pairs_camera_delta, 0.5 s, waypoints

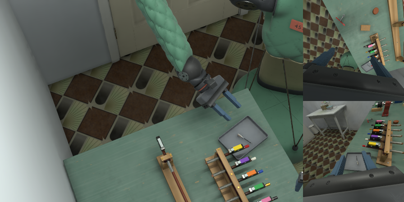R 276 35 1726, 72 68 11, -61 71 -35, 50. L 468 253 1404, 6 48 87, -96 -21 18, 110. Camera 1693, -6 -48 -87

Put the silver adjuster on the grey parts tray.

done
